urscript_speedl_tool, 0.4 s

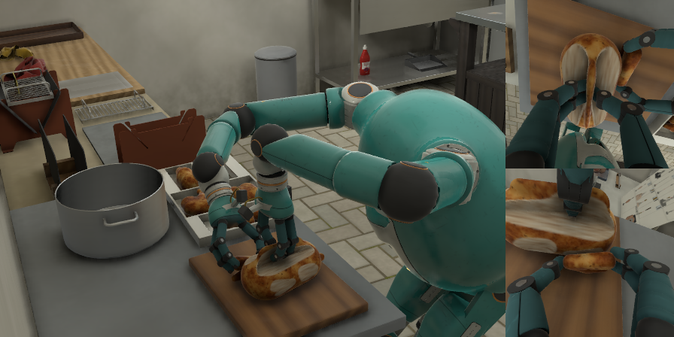R -57 738 1138, 33 59 -73, -76 -29 -58, 64, tips 0 -44 145, 12 38 146, -12 37 146. L 5 697 1106, 0 100 -1, -62 1 79, 0, tips 0 6 144, 12 -6 146, -12 -9 146. Base. Camera 804, -3 42 91, 100 6 0

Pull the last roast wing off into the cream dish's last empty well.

speedl(in_tool([-0.004, -0.001, -0.006, -0.22, -0.01, -0.27]), a=5) # right
rq_move(158) # right
set_thumb([0.000, 0.007, -0.003]) # right
set_index([0.000, -0.007, -0.003]) # right
set_middle([0.000, -0.008, -0.003]) # right
speedl(in_tool([0.000, 0.000, 0.000, 0.00, 0.00, 0.00]), a=5) # left
rq_move(255) # left
set_thumb([0.000, 0.000, 0.000]) # left
set_index([0.000, 0.000, 0.000]) # left
set_middle([0.000, 0.000, 0.000]) # left
set_base([0.000, 0.000, 0.000])
